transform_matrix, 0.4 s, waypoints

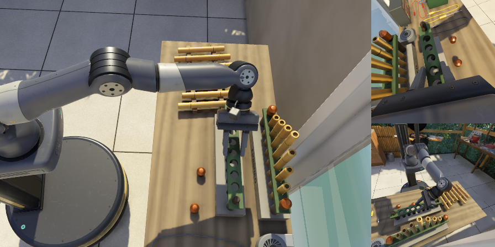R 713 -161 123, -13 -70 -71, -98 18 0, 39. Base. Camera 508 -436 903, 9 44 -89, 99 -15 3
matrix: -0.127 -0.984 -0.127 0.713 -0.694 0.180 -0.697 -0.161 0.708 0.000 -0.706 0.123; gripper: 0.039
base: 0.000 0.000 0.000

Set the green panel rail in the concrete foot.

matrix: -0.128 -0.983 -0.128 0.713 -0.697 0.181 -0.694 -0.161 0.705 0.000 -0.709 0.124; gripper: 0.054
